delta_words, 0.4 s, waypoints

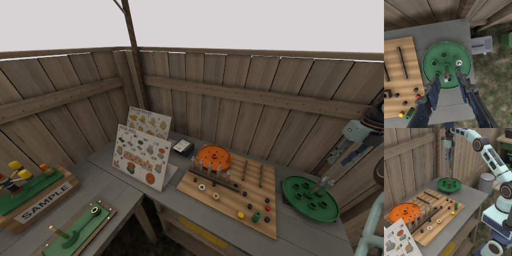R 643 432 379, 1 100 1, 94 -1 -34, 36. Base. Camera 727, 0 57 82, 100 0 0

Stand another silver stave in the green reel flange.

R left 136 down 25 away 46 ccw 6 B500500500
